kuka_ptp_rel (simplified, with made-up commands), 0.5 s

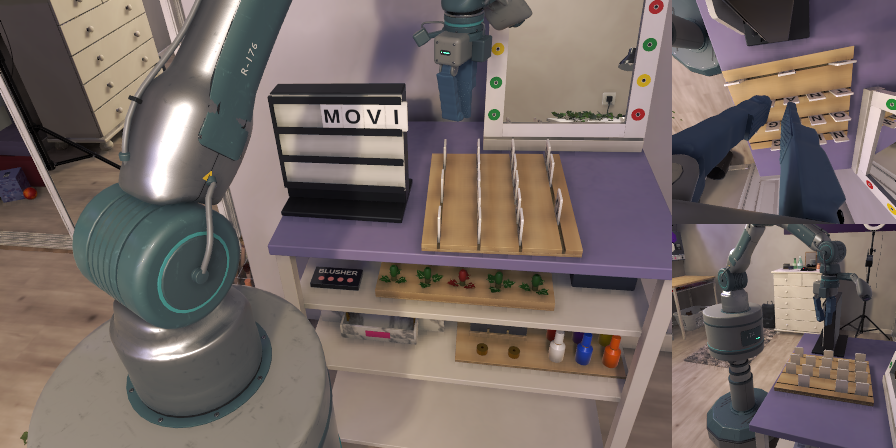R joints 2 38 82 0 60 89, 655 -19 201, -1 0 -100, 100 -1 -1, 18. Torso joints 162. Camera -179 -437 638, 60 54 -58, 61 -79 -11

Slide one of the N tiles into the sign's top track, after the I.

PTP_REL {A1 2.38, A2 6.00, A3 -7.93, A4 0.06, A5 1.80, A6 17.68}
